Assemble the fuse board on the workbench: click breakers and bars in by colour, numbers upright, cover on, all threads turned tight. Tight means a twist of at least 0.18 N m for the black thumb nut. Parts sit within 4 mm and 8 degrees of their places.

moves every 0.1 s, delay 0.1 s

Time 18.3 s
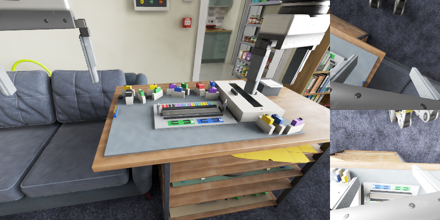C533 R555535323500600500408500460110e607496276 L453527307500600500408500460110e411486250 E476533

hold
B500500496
B500500487
B500500474
R501500500 B500500461
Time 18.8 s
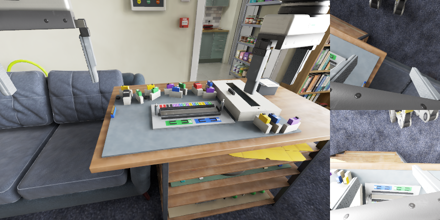C533 R555535323500600500408500460110e606496277 L453527307500600500408500460110e411486249 E476533

L501500500 B500500450
R501500499 B500500441
L501500501 B500500433
R501500500 B500500427
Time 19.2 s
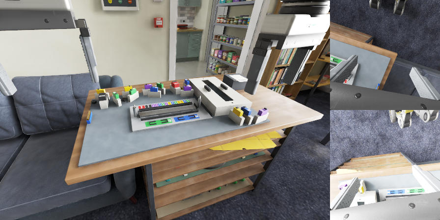C533 R555535323500600500408500460110e607497276 L453527307500600500408500460110e411486250 E476533

L501500500 B500500424
B500500423
B500500424
B500500428
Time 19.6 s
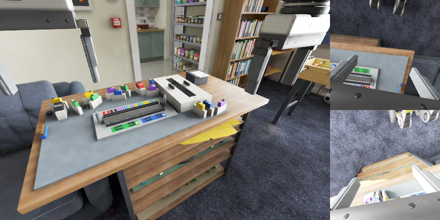C533 R555535323500600500408500460110e605497279 L454527307500600500408500460110e411486248 E476533

B500500435
B500500443
L499500500 B500500453
R499500500 B500500464
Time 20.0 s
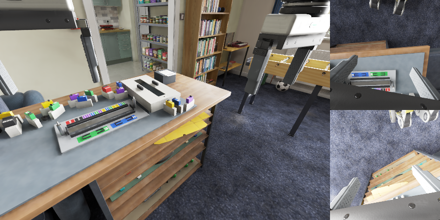C533 R555535323500600500408500460110e606497278 L453527307500600500408500460110e411486249 E476533

B500500477
L499500500 B500500490
R499500500 L498500499 B505500493
B514500484
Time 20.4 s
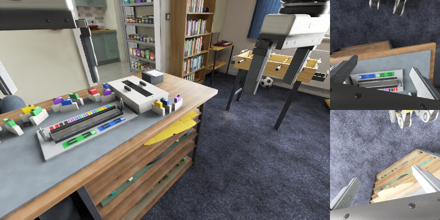C533 R555535323500600500408500460110e607497276 L453527307500600500408500460110e412486250 E476533

L500501501 B524499470
L501501503 B534499458
B544498447
B551497438
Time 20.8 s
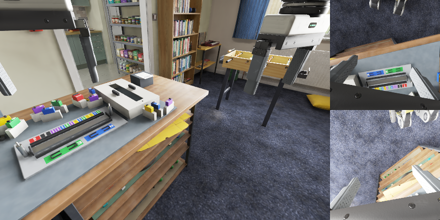C533 R555535323500600500408500460110e607497276 L453527307500600500408500460110e412486246 E476533

R501500501 L500501502 B557496431
B560496426
B562496423
B563496422
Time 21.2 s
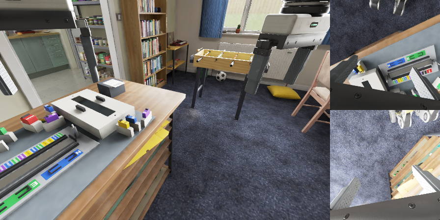C533 R555535323500600500408500460110e607497276 L453527308500600500408500460110e412486245 E476533

L501500500 B561496424
B558496429
B552496436
R500500499 B545497444
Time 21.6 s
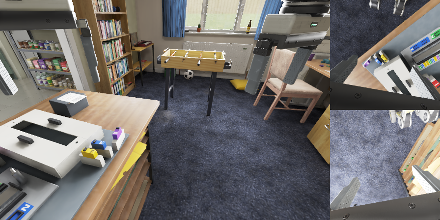C533 R555535323500600500408500460110e607497276 L453527308500600500408500460110e412486245 E476533

B537498454
R500500499 L500499498 B528499466
B517500479
B507500491
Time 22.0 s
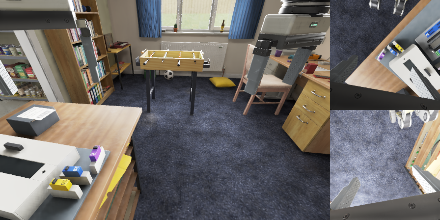C533 R555535323500600500408500460110e607497276 L453527307500600500408500460110e412486248 E476533

R499499499 L499499498
hold
hold
hold
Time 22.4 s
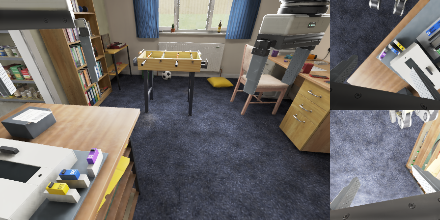C533 R555535323500600500408500460110e607496276 L453527307500600500408500460110e411486250 E476533

hold
E502500
E515501
E541504
E574507
E606510
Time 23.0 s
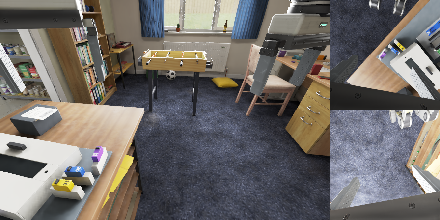C533 R560535320500600500406500465110e609496270 L458527310500600500406500465110e413486255 E480533

E631513
E647514
E653515
E646514
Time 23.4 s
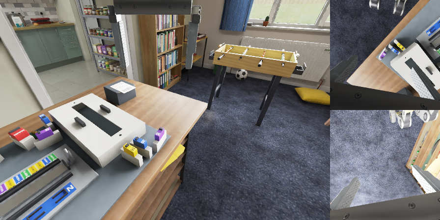C536 R597534279500600500401500515110e616495212 L502526320500600500401500515110e436485293 E508536

E629512
E602510
E567506
hold
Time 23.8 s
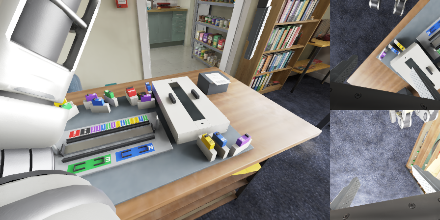C539 R608533218500600500425500567110e587494151 L551524303500600500425500566110e482483317 E542539

hold
hold
hold
hold
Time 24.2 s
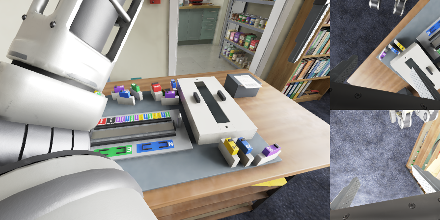C539 R606532205500600500434500575110e577494141 L560524297500600500434500575110e493483319 E549540

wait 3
L500501501500498500500
L499503502500495500500
L499505502500492500500e500504504
L499506503500489501500e501506506
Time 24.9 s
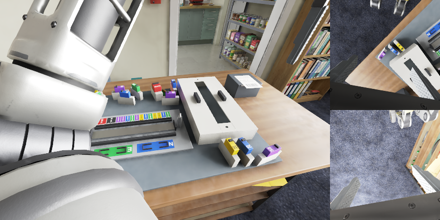C539 R606532205500600500434500575110e577494141 L560525297500600500430500572110e492483319 E549540

L498508504500487501500e501507507
L498509505500484501500e499508508
L497511506500480501500e499509509
L497512507500478501500e499510510
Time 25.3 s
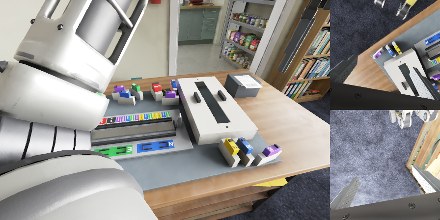C539 R606532205500600500434500575110e577494141 L559529299499600500417499555110e493486322 E549540

L497514507500476501500e498512511
L496515507500473501500e498513512
L496516508500471501500e497514512
L496516509500470501500e497515512
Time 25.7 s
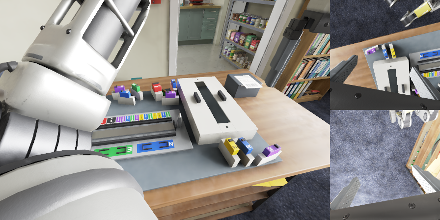C539 R606532205500600500434500575110e577494141 L557535302497600499402498520110e492491327 E549540

L495517508501468501500e497516512
L495517508501467500500e496516513
L494518508501466500500e495517513
L494518508501466500500e495517512
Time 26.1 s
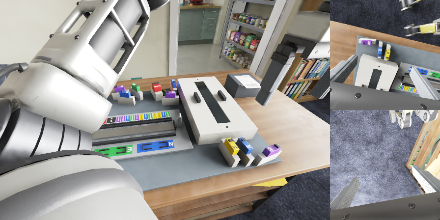C539 R606532205500600500434500575110e577494141 L555542306498600499404497473110e491498332 E549540

L494518508501466501500e495517511
L494517508501465500500e495517510
L494517507501466500500e494517510
L494516507501467500500e494516509
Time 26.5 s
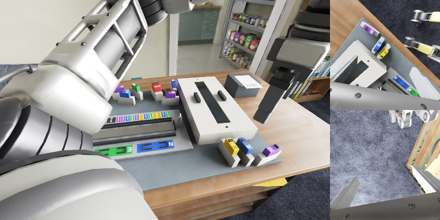C539 R606532205500600500434500575110e577494141 L553550309498600499429498430110e489505337 E549540

L494516507501468500500e494516508
L494515506501469500500e494515507
L494513505500471500500e493514507
L494512505500473499500e494513506
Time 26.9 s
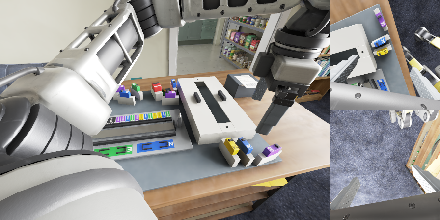C539 R606532205500600500434500575110e577494141 L550556312498600499468499405110e486512340 E549540

L495512505501475499500e494512505
L495511504501478500500e495510504
L496509503500481500500e496508503
L497507503500484499500e496508503
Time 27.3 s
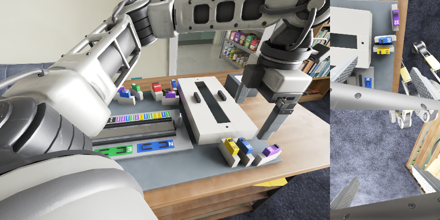C539 R606532205500600500434500575110e577494141 L548561314499600500503500400110e483517343 E549540

L497505502500487499500e497507502
L497504502501490500500e499505501
L498503501501493500500
hold
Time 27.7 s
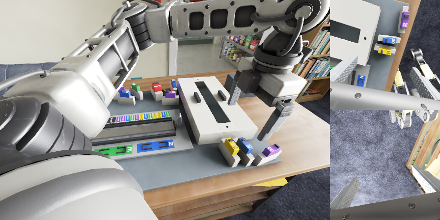C539 R606532205500600500434500575110e577494141 L547563314500600500520500402110e482520344 E549540

hold
L500506500499500501460
L500513500499500501460
L500522500500500500460
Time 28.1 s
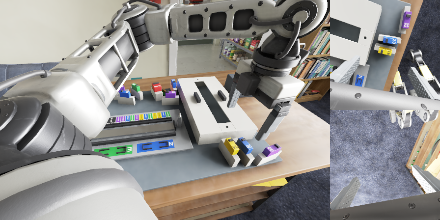C539 R606532205500600500434500575110e577494141 L547565315499600500523500403087e482520344 E549540

L500529499500500500485
L499532499
L499530500
L500522500
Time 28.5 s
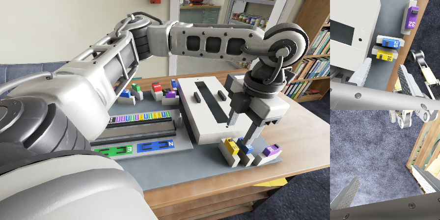C539 R606532205500600500434500575110e577494141 L546577314499600499523500403057e481526345 E549540

L500514500
L500507500
L500503500
hold
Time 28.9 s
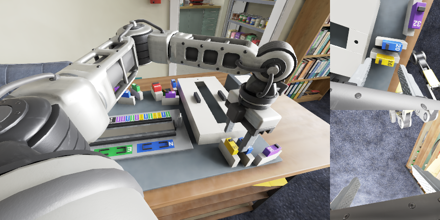C539 R606532205500600500434500575110e577494141 L546582314499600499523500403057e481529345 E549540

hold
L500505500
L500511500
L500516500500499500500
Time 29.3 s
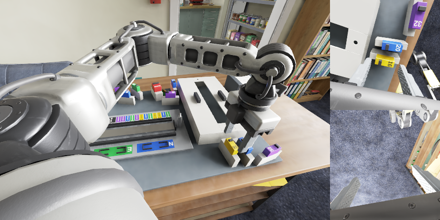C539 R606532205500600500434500575110e577494141 L546584314499600500523500403057e481529345 E549540

L500518500
L500516500
L499512500500500499500
hold
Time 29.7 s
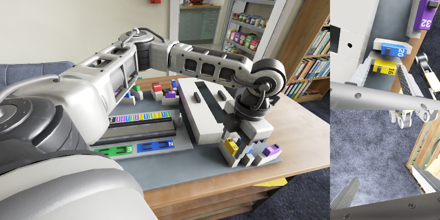C539 R606532205500600500434500575110e577494141 L546591314499600499524500403057e482533345 E549540

L500501500
hold
L501500500500500500472
L500500500
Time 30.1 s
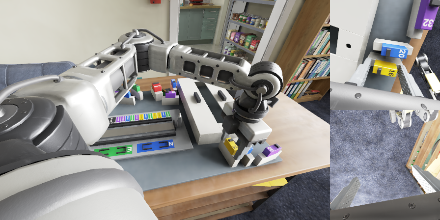C539 R606532205500600500434500575110e577494141 L546592314500600500524500403057e481533345 E549540

hold
hold
L500496500
L499490500
L498479501
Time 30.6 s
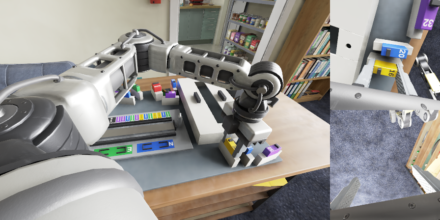C539 R606532205500600500434500575110e577494141 L546592314500600500524500403042e481533345 E549540

L496469502
L492465505
L485467508500501500500e483484502
L475474513e472486503
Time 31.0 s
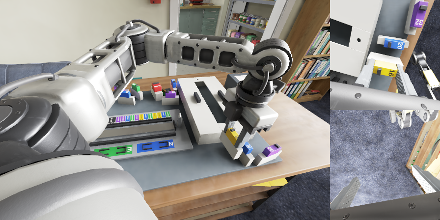C539 R606532205500600500434500575110e577494141 L544580315500600500524500403042e479528346 E549540

L465481518500502501500
L458486522500502501500
L455489524500502500500
L454492525500502500500
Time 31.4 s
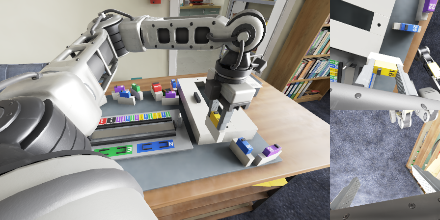C539 R606532205500600500434500575110e577494141 L531571322500600500521500402042e463525347 E549540

L453495525500502501500
L454501524500502501500
L455509523
L460517521500502500500
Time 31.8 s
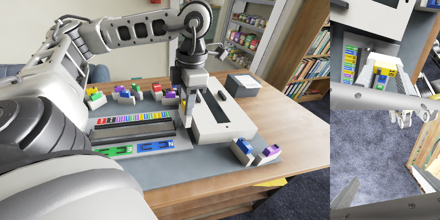C539 R606532205500600500434500575110e577494141 L513569332500600500519499402042e441528343 E549540

L468521517
L478521512
L488517506
L496511502
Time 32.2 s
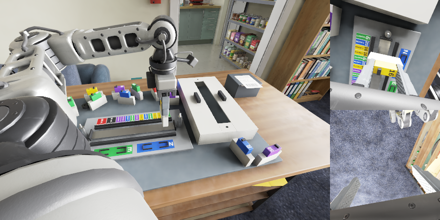C539 R606532205500600500434500575110e577494141 L497577340500600499516499401042e425532336 E549540

L499505500
L500501500
hold
hold
L501506501
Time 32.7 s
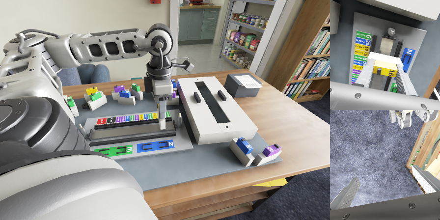C539 R606532205500600500434500575110e577494141 L495580341500600500516499401042e424533336 E549540

L501513501501501500500
L501516501
L501515500
L500513500
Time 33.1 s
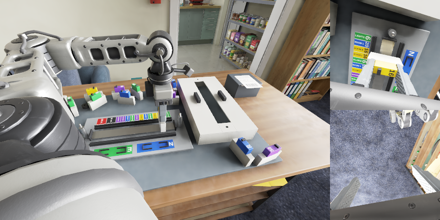C539 R606532205500600500434500575110e577494141 L496585341500600500516500401042e424533336 E549540

L500511500
L500511501
L500515501
L500519501
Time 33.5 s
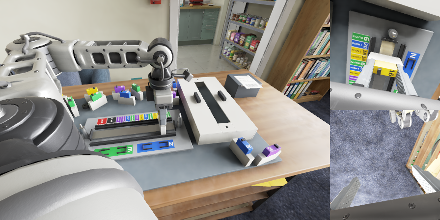C539 R606532205500600500434500575110e577494141 L496588342500600500516500401042e424534336 E549540

L500522501
L500517501
L500511501
L500504501
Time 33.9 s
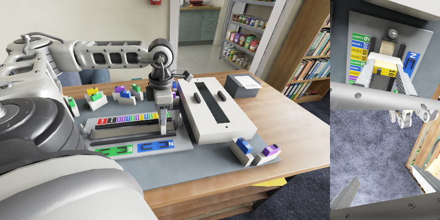C539 R606533205500600500434500575110e577494142 L496588342500600500516500401042e424534337 E549540

L500498500
L500496500
hold
hold
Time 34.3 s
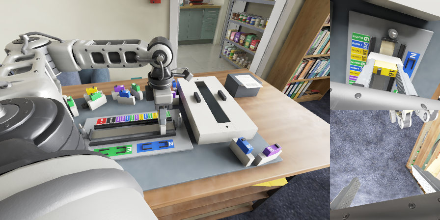C540 R606532205500600500434500575110e577494141 L496587341500600500516500401042e424534335 E549540

hold
L500496500500500500513
hold
L500499500
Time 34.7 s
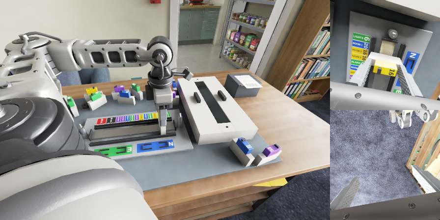C539 R606532205500600500434500575110e577494141 L496586341500600500516500401055e424534336 E549540

hold
L500500500
L500493500
L500484500
